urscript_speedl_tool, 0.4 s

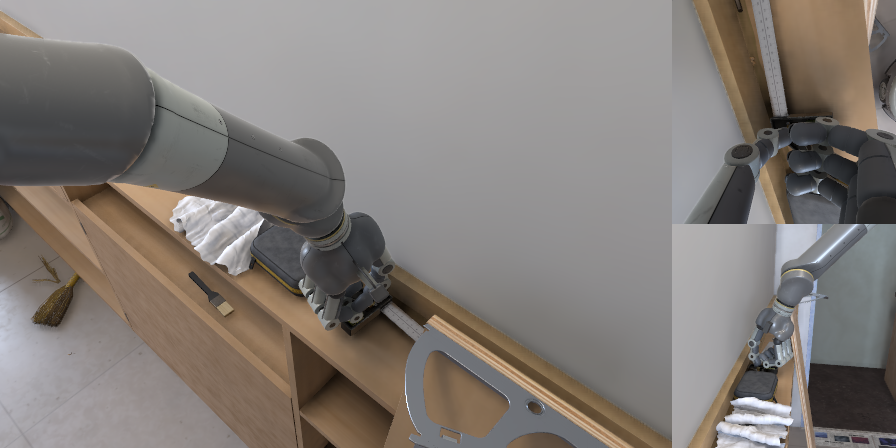R 48 641 491, 33 92 19, -81 38 -44, 0, tips 0 -1 176, 30 14 132, 0 15 132, -30 14 132. Camera 683, 0 71 70, 100 0 0

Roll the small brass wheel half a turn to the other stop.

speedl(in_tool([-0.012, 0.001, -0.014, 0.00, -0.07, -0.10]), a=5)
rq_move(255)
set_thumb([0.000, 0.003, 0.000])
set_index([0.000, 0.000, 0.000])
set_middle([0.000, 0.000, 0.000])
set_ring([0.000, 0.000, 0.000])
